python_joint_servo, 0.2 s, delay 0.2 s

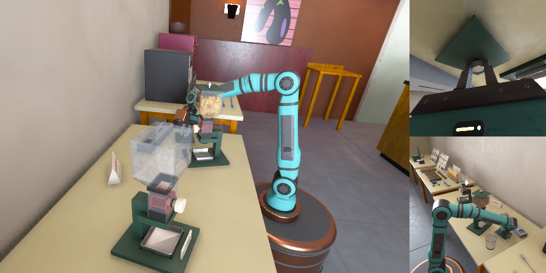R joints 29 7 108 33 69 -104, 673 -205 33, 23 45 -86, -89 46 0, 26. Camera 706 1036 600, -11 -90 -42, -99 9 9
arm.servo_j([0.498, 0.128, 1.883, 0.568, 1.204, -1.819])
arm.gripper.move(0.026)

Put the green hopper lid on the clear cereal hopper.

arm.servo_j([0.465, 0.099, 1.826, 0.556, 1.260, -1.744])
arm.gripper.move(0.000)
